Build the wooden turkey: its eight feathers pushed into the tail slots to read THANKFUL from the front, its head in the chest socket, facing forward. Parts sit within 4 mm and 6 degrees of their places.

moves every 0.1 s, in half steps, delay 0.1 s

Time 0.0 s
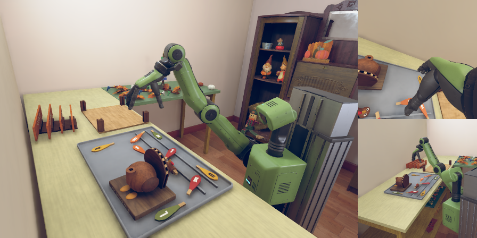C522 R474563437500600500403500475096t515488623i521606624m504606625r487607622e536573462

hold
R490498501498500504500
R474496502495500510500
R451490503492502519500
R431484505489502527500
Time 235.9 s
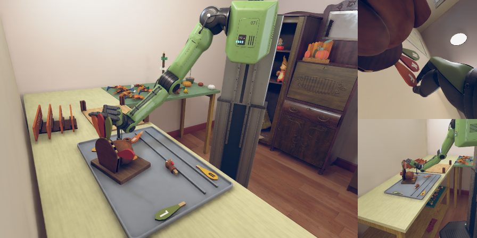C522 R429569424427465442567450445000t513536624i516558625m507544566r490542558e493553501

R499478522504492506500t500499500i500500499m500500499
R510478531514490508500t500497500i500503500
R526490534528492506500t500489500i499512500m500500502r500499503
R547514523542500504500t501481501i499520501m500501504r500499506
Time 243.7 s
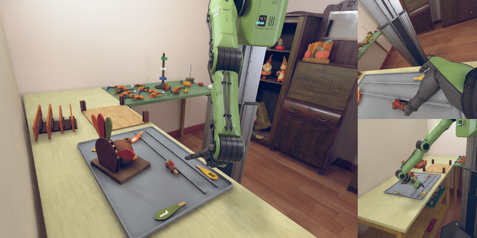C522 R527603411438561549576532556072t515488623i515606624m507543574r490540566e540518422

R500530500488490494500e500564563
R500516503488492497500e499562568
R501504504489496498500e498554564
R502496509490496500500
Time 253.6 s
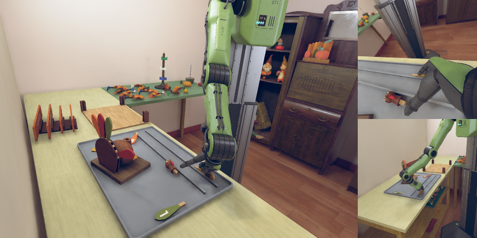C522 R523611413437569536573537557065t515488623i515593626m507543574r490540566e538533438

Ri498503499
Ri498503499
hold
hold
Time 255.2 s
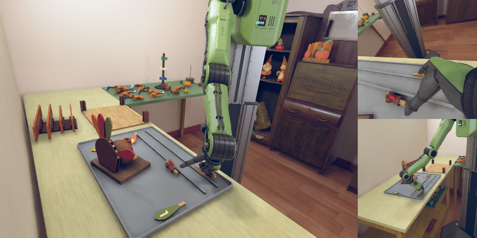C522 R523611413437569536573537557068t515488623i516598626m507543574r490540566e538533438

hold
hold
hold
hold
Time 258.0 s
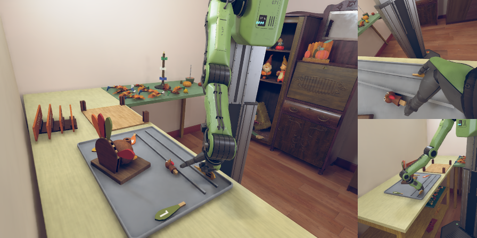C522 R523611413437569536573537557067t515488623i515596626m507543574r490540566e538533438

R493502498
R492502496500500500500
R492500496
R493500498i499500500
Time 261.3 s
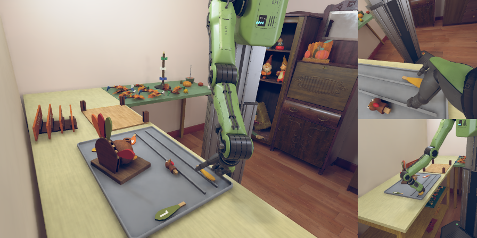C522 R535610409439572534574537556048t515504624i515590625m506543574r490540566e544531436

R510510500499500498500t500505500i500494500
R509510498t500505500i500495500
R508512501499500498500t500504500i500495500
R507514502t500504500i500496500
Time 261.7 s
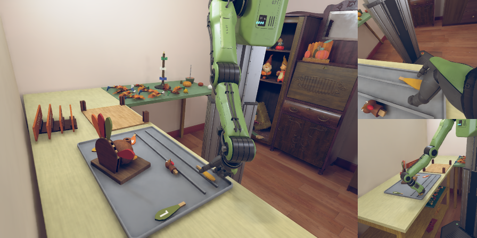C522 R537613409440573533575537556038t515509624i515582625m506543574r490540566e545530434

R507514502t500504500i500496500
R506510501t500504500
R504508502499498498500t500504500
R498506497t500501500i500498500
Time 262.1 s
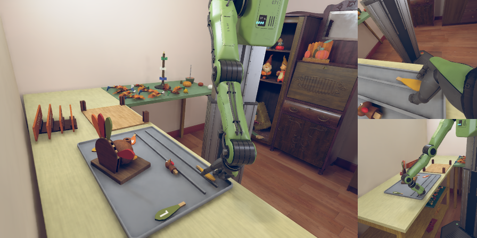C522 R538615409440573533575537556031t515514624i516577625m506543574r490540566e546528431

R494502495t500505499i500493499m500500498r500500498e498476474
R492500493498500501500t500501500i500499500m499500500r500499500
R494502495t500505500i500496500m500500499r500500499
R493502498497498500500t500509499i500493499m500500497r500501498
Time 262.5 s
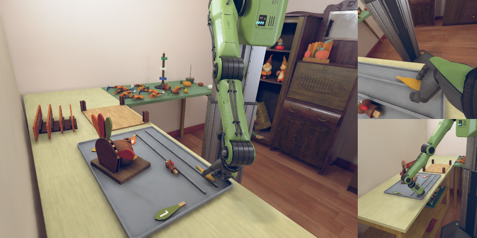C522 R537616408440573532574537556026t515517624i516573625m506543573r490540565e546524428

R492502496r500500497
R493502498t501511498i501490498m500500497r500500497
Rt501509498i501491498m500500497r500500497
Rt500506499i500494499m500500497r500500497
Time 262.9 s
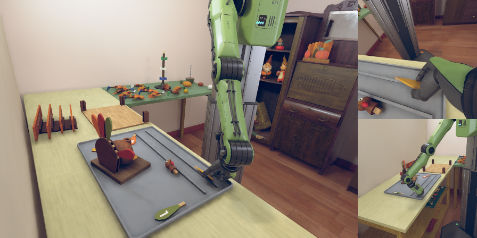C522 R536616407440574530574537556010t516529623i516565624m506543569r490540562e545524428

R499500498t499493502i499506502m500500502r500500505
Ri499508502
Ri499509502m500500503
Ri500502500m500500502
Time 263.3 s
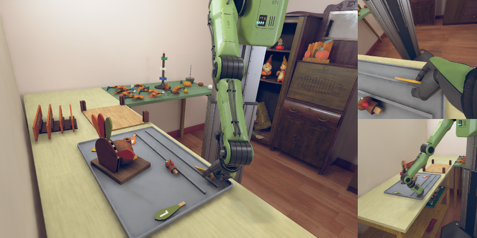C522 R536616407440574530574537556015t515526624i515569625m506543570r490540565e545524427

Ri500499500m500500502
Rm500500502
Rm500500502
hold
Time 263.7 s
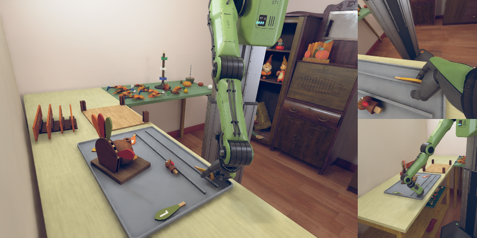C522 R536616407440574530574537556018t515524624i515571626m506543573r490540566e545524427

Rt500502500i500496499
R503500500t501506499i501492498m500501499r500500498
R506500501t500504500i500495500m500501501r500499500
R507498502t500501500i499500500
R505498504t500502500i500498500m500500501r499500500
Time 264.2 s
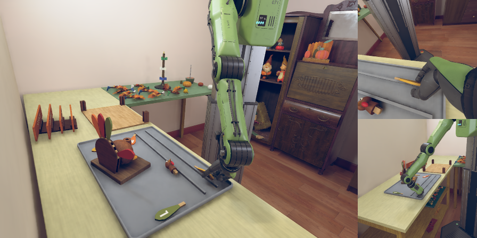C522 R536616407440574530574537556012t516528624i516566625m506544573r490540565e545524427

R505498504501502502500t500508498i501492498m500500497r500501498e503500500
R505500504t500509498i501491498r500500497
R506500501t499502501i499498501m500500501r500500501
R506502505503500500500i499501502
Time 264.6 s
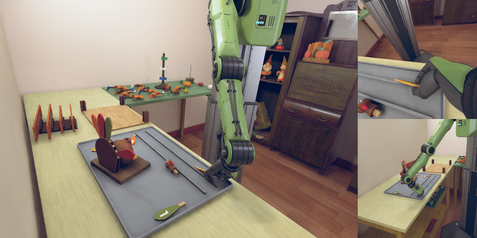C522 R537616408440574531574537555003t516534623i516560624m507544572r490540564e546525428

R506500505t500499501i500500501e503502500
Rt500503500i500495500e502506506
Rt500505500
Ri501495500
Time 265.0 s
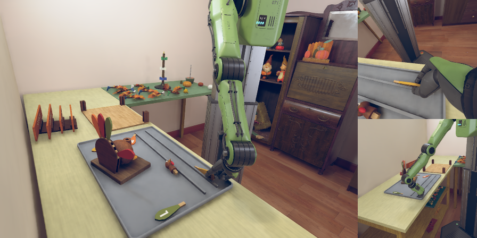C522 R538616409440573532575537556003t515534624i516559625m507544574r490540566e546525429

R501500502t500504500i501495500
Ri501496499
Rt501508497i501492496m500500498r500500498
Rt502514494i502487494m500500497r500500497
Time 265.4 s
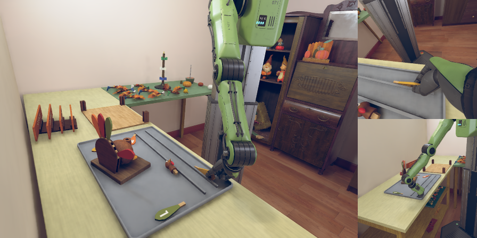C522 R538616409440573532575537556000t515536625i516555626m507544574r490540566e546526429

Rm500500497
Rt501512496i502487495m500500497r500500497
Rm500500497r500500497
Rm500500497
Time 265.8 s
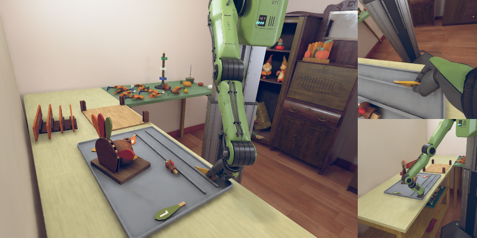C522 R538616409440573532575537556000t515538623i516555625m507544570r490540562e546526429

Rm500500497r500501497
R499498498t501514495i503484494m500500497
R500494500t502519492i504480491m500500497r500501497
R501488502t502520492i504479490m500500497
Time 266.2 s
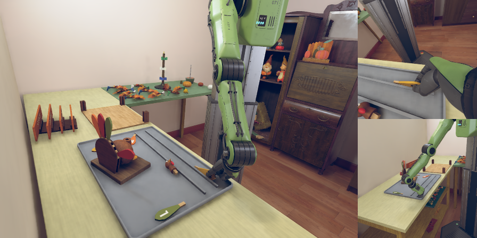C522 R538616409440573532575537556000t515538624i516555625m507544567r490541559e546526430

R500478503i504479490m500500497r500501498
R496470505m500501498
R492466509r500501499
R488466511501500502500
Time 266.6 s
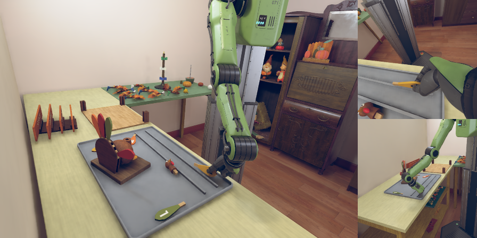C522 R539612409440573532575537556000t515539624i517554625m507545563r490542556e546533438

R490478507
hold
hold
hold
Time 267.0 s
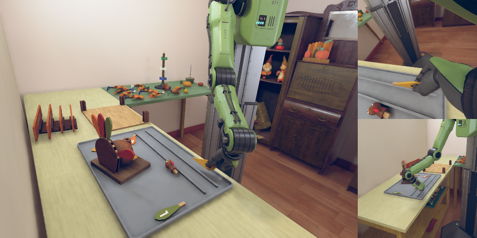C522 R537607411440573532574537556000t515539624i517554625m507545563r490543556e545536443

hold
R500498500
R500488500e500488497
R500474500e500470497
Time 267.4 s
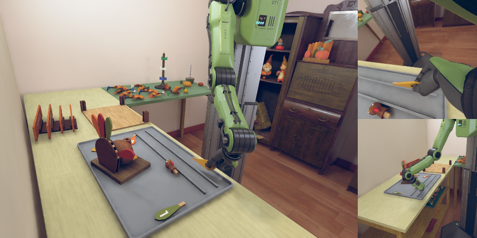C522 R537606411440573532574537556000t515539624i517554625m507545563r490543556e545535443

R500460500e500458500
R501452502e500458503
R501452502e501458502
R501464502e499456496
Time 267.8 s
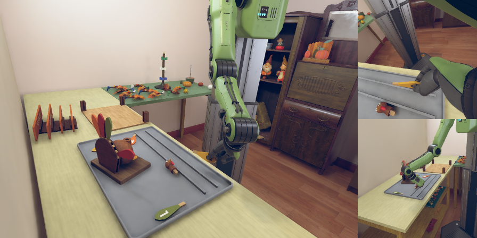C522 R537598411440573532574537556000t515539624i517554625m507545563r490543556e545529444

R500484500
hold
hold
hold
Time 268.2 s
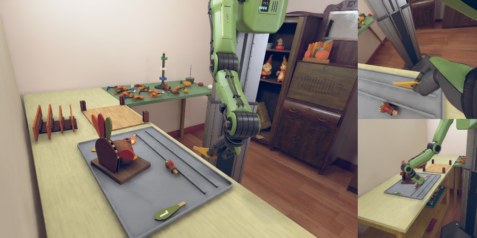C522 R537595411440573532574537556000t515539624i517554625m507545563r490543556e545523443

hold
B500500503
R500498500 B500500515
Rt503520492 B500500534
B500500551
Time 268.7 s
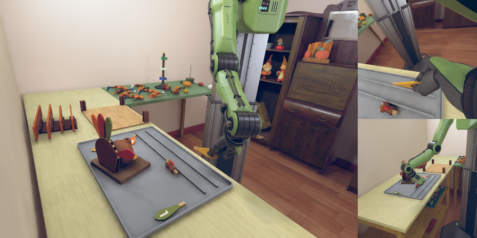C522 R539594410439573531573537558000t515539624i517554625m507545563r490543556e548523442

R504500499 B500500559
B500500557
B500500548
B500500532
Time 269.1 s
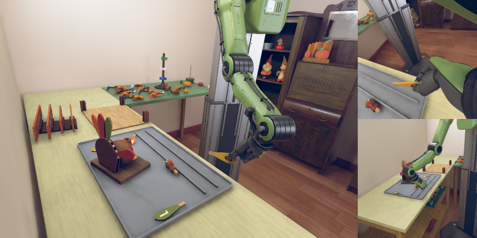C522 R555594404435573521564537568000t515539624i517554625m507545563r490543556e556523437

B500500513
R496500500
hold
hold
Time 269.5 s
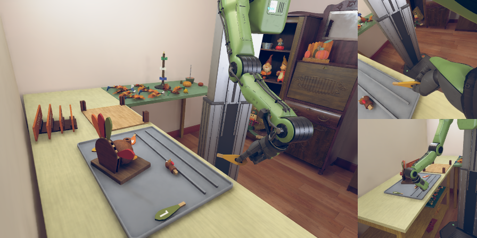C522 R560594402434573517559537571000t515539624i517554625m507545563r490543556e560523436

hold
hold
R485502506493508505500
R467506514483516512500
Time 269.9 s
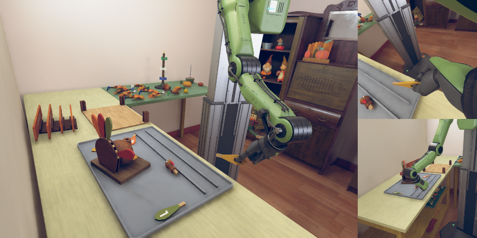C522 R560594402434573518560537571000t515539624i517554625m507545563r490543556e559524437

R446510526470526517500
R430512535461534521500
R417512545456540524500
R409508546452542525500
